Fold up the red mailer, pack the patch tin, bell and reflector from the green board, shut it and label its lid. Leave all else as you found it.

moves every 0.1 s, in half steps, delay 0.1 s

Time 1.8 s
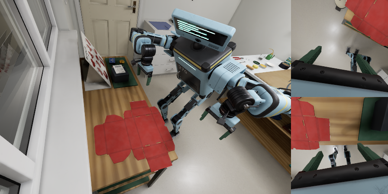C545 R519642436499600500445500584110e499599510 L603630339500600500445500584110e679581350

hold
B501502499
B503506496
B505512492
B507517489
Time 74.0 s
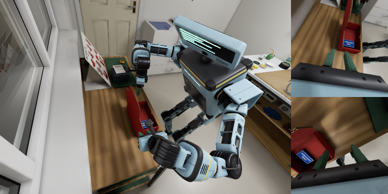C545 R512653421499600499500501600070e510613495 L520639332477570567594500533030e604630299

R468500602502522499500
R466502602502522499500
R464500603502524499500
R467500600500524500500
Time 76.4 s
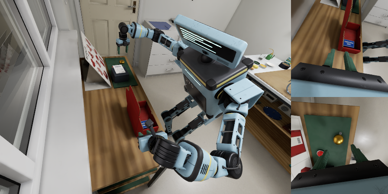C545 R471653538500600500580500560070e545610557 L520640331477570567594500533030e604630299

R494544500
R492582500
R494588500
R496572499
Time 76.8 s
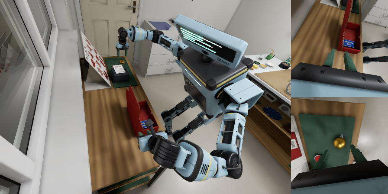C545 R470666538500600500580500560067e545612557 L520639332477570567594500533030e604630299

R498560501
R500550500
R500530500
hold
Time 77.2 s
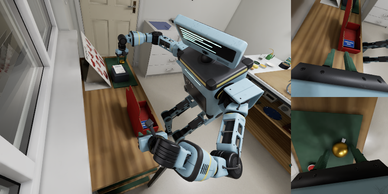C545 R470678538500600500580500560067e545615556 L520639332477570567594500533030e604630299

hold
R502498499500500500475
R500500500
hold
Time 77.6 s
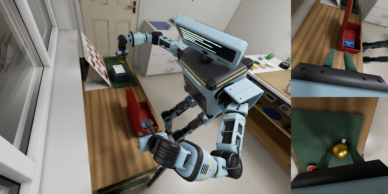C545 R470678538500600500580500560051e545615556 L520639332477570567594500533030e604630299

hold
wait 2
R499456498
R499412498
R501394498
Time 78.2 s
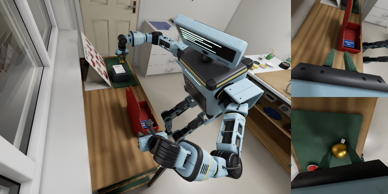C545 R469675538500600500580500560050e545614556 L520640332477570567594499533030e604630299

R505402488499498498500
R514430456499490498500
R525462424502484499500
R531484409502480499500e495494497
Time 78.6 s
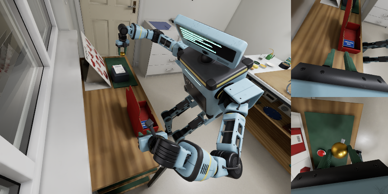C545 R472654531500600500577500564050e544611556 L520639332477570567594500533030e604630299

R534496404499478498500
R533502402498478499500
R535502402498478499500
R535500402498478501500
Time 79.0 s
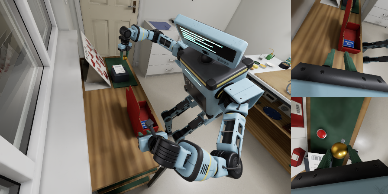C545 R480653510500600500565500576050e541611554 L520640332477570567594500533030e604629299

R533502402500478500500
R533502400499476498500e463506467
R533500402499478498500e462500465
R533500402500478500500e458506456
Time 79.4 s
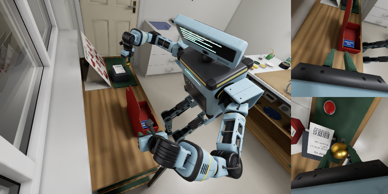C545 R488653488500600500551500586050e533613547 L520640332477570567594499533030e604629299

R536500404500478500500e459512454
R535502402498478499500e456510444
R533502402498478499500
R533500402500478500500
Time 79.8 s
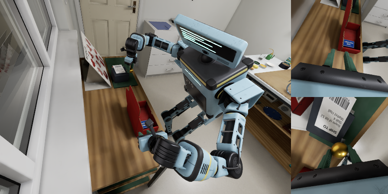C545 R495653469500600500537500593050e526614538 L520639332477570567594500533030e604629299

R533500402500478500500
R534502404500478500500
R535500402498476501500e464488423
R535500402498478501500e469478417
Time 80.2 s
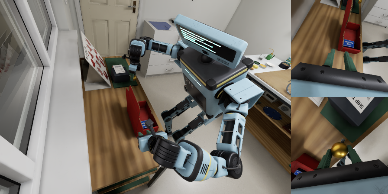C545 R502653448500600501521499598050e517617521 L520639332477570567594500533030e604629299

R533500402500478500500e474484412
R533500402500478500500
R534502404500476500500
R534504404498476501500
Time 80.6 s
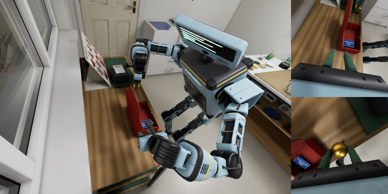C545 R510653426500600501504499600050e511613501 L520640332477570567594500533030e604629299

R535506402498476501500
R536510404500476500500e503500407
R534514404499474498500e510500407
R534520404498474499500e515500410
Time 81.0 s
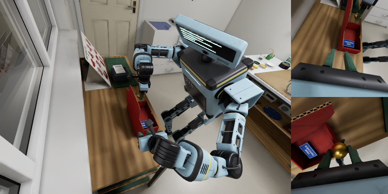C545 R519655402500600501482499598050e511614474 L520640332477570567594500533030e604629299

R532528413498476501500e520508419
R522546441499482502500e517522445
R510566472498490501500e511534474
R503576491e507540494
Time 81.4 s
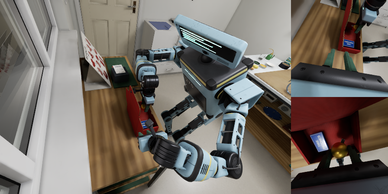C545 R526664386500600501467499594050e514618462 L520640331477570567594500533030e604630299

R499570498e505536503
R500558500
R501544502500500500510
R501524502
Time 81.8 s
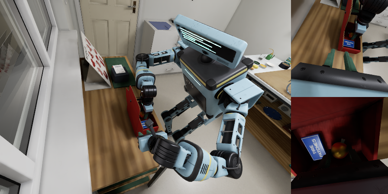C545 R526677385500600500466500594050e515624462 L520639332477570567594500533030e604629299

hold
hold
hold
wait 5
R500466500
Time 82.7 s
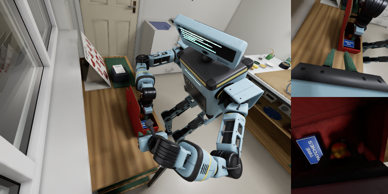C545 R526680385500600500466500594060e516626462 L520639332477570567594500533030e604629299

R500430500
R499412504501498502500
R496410514499498504500e490448509
R483428541497494509500e482456545
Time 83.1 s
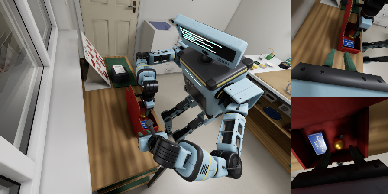C545 R526665386499600500465500594060e515620462 L520639332477570567594500533030e604629299

R473452571494488514500e479474575
R468472587492486515500e481484596
R464484590492486515500
R461490591495486512500
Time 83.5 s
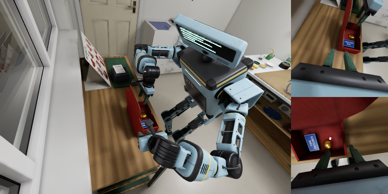C545 R518655404487599493456501590060e510612483 L520639332477570567594500533030e604629299

R458492590497486509500
R455496587498486507500
R452498590499486504500
R451498588500486500500e522494600
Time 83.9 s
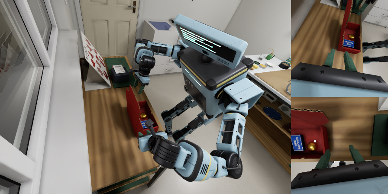C545 R508653424482598489447500585060e511613506 L520639332477570567594500533030e604629299

R451500588502486499500
R451500586502486499500
R451500588500486500500
R451500588500488500500
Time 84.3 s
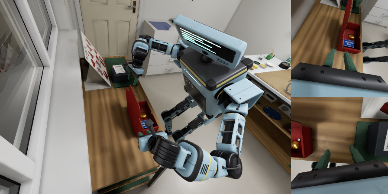C545 R497653443483598487438500578060e518613526 L520639332477570567594500533030e604630299

R451500586500488500500
R451502586500486500500e538492557
R451500588500486500500e539490555
R453500587500486500500e537494547
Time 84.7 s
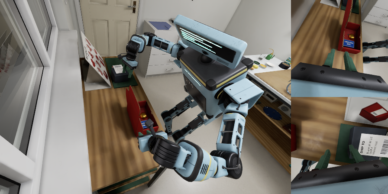C545 R487653460485598485431500572060e525612537 L520639332477570567594500533030e604630299

R453500585500486500500
R451500586502488499500
R451500586502488499500
R451500586500486500500
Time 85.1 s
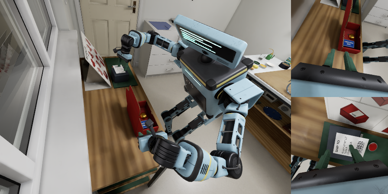C545 R475653482487598484423500564060e533611547 L520640332477570567594500533030e604630299

R451500588500486500500
R453500587500486500500
R451500588501486502500
R451500586501486502500e500494500
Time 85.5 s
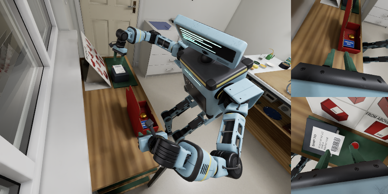C545 R463653501489598482417500555060e536611549 L520639332477570567594500533030e604630299

R455502578500488500500e494494493
R473500548e492494494
R492500515502498501500e498496499
Re500502500
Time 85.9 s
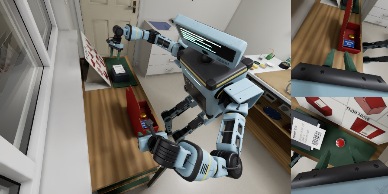C545 R457653512490598482414501550060e535610549 L520640332477571567594499533030e604630299

hold
R500502500500500500500
hold
R499504498500498500500
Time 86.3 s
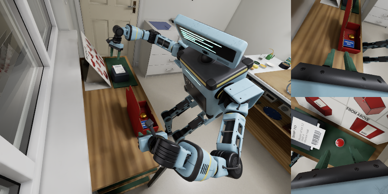C545 R457653512489598482413500550060e535611549 L520640332477570567594500533030e604629299

R496526495500486500500
R491552490500474500500
R490564488500470500500
R492564488500470500500
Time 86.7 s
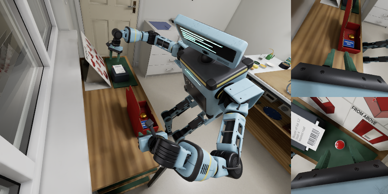C545 R456661511492598481407500538060e534612547 L520639332477570567594500533030e604629299

R496558493500480500500
R497552497500492500500
R500548500500498500500
R500542500
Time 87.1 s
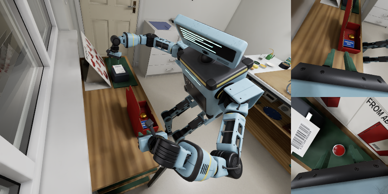C545 R455674509495598480403500526060e532617544 L520639332477570567594500533030e604629299

R500526500
hold
hold
R500500500500500500475
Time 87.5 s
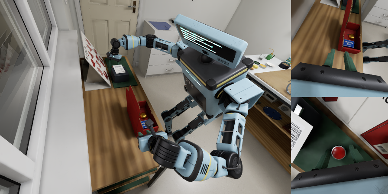C545 R455678509495598480403500526060e532619544 L520639332477570567594500533030e604629299

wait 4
R500500500500500500492
hold
hold
R499456498e501480504
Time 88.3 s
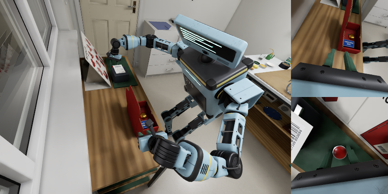C545 R455678509495598480403500526042e532619544 L520639332477570567594500533030e604629299

R499410498e499466504
R501392498
R507402489500502500500
R524432461500508500500
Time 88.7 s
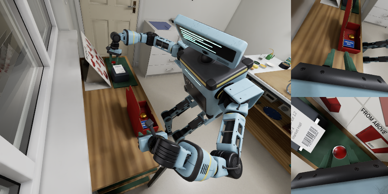C545 R455662509494598480403500526042e532613545 L520639332477570567594500533030e604629299

R540462432500514500500
R548484417500518500500
R551496412499520498500
R553502411499520498500e497496497
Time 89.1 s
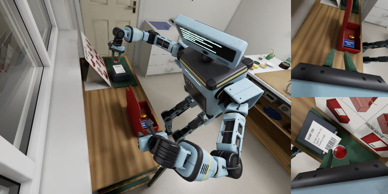C545 R463652496492598481407499535042e533611546 L520639332477570567594500533030e604629299

R555502411500520500500
R555500411498520501500
R553502411498518499500
R553502411499518498500
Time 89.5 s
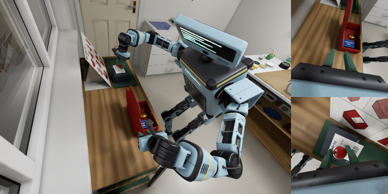C545 R475652477489598482413499550042e531611544 L520639332477570567594500533030e604629299

R553502411500520500500e470500463
R553502411500520500500e466496456
R553500411500520500500
R553500411500520500500
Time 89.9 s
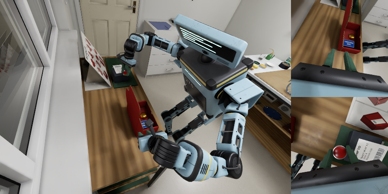C545 R489653454487598484423499563042e522612533 L520640332477570567594499533030e604630299

R553500411500520500500
R553502413500518500500
R553500413498518501500
R553500411498520501500e470496415
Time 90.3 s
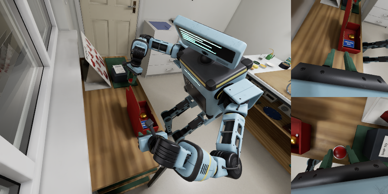C545 R499653437484598486431499573042e516612521 L520639332477570567594500533030e604630299

R551502412500520500500e474492407
R546504409500520500500e480496398
R540506404500522500500e486502389
R527508402500524500500e493502393
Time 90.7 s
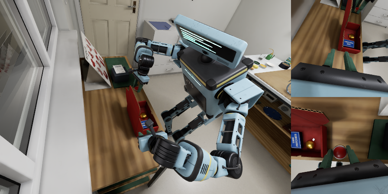C545 R511653418483598489443499582042e510612500 L520639332477570567594500533030e604630299

R514514402498524501500e502502395
R501522406498522501500
R489534414498520501500
R482550441498514501500
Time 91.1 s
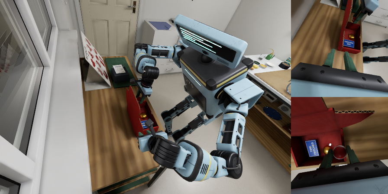C545 R515657396481598492459499591042e510612476 L520640332477570567594500533030e604630299

R480568468
R479572485498502501500
R484570494e505530494
R489558499
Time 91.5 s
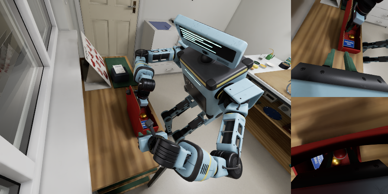C545 R511670387481598493466500594042e513620468 L520639332477570567594500533030e604630299

R496544501500500500510
R498524501
hold
hold
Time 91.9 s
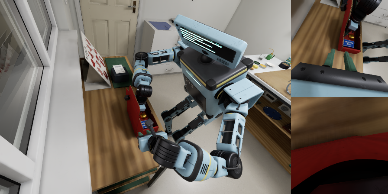C545 R509680386481598493466500594052e514624467 L520639332477570567594500533030e604630299

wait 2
R505466503 L493496531492498502500
R508430506500498500500 L487496562486498502500
R514410511499494502500 L483504570489500499500
R519412515499488502494e491450517 L480516560496500499500
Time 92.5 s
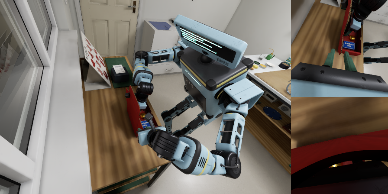C545 R510672387481598493465500594052e513621468 L519639338475574563594502534030e602630300

R513432521497478503500 L479522554498500499500
R506458527493470506495 L480524552498500499500
R501476531492466507500 L479524554498500499500
R497484530493466506495 L481522549498498501470
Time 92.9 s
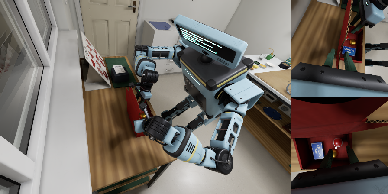C545 R513656392478596485448502585042e510613478 L514644352476576561594502534030e595633305

R497488530493466506500 L488514531498500501500
R498488528492464507496
R498490528492464507500
R496490528493466506496
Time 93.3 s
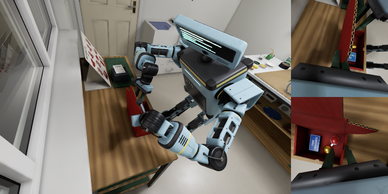C545 R512653399479594473427503568033e510613491 L512646358476577560594503534003e593634306

R496488528492466507500
R495488526491466505500
R491490526491466505500e509498558
R488490522489466505497
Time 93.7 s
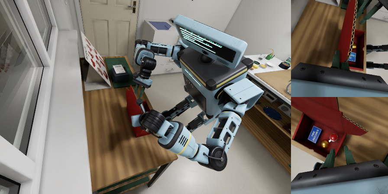C545 R512651405482591463413503549029e510614501 L512646358476577560594503534002e593633306

R487488521489466505500
R485488519489466505500
R480488516489466503500
R475486514488466502504
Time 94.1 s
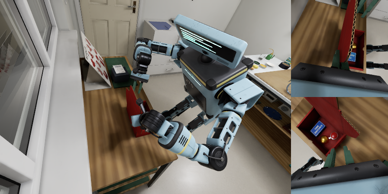C545 R508648410491587451402501521026e514615514 L512646358476577560594503534002e593633306

R472488512486466502500
R469486509484466503504
R466486506484466503500
R464486507486466502504
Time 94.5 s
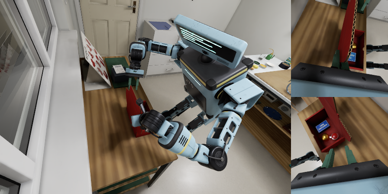C545 R503645412502581442400501498034e516617518 L512646358476577560594503534002e593633306

R462488505485466500500
R456488501485468500500
R440494487488476502500
R429500471490482501500e483504443
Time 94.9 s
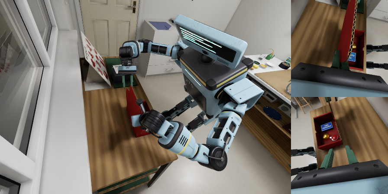C545 R492642412518574435404498471038e514621514 L512646358476577560594503534002e593633306

R454516451484490496500e488516447
R484526440479498494503
R499520461486502496500
R500506487
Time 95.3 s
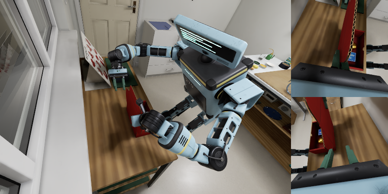C545 R484646402525565428406498465041e513626505 L512646358476577560594503534002e593633306

hold
hold
hold
hold
R525500501
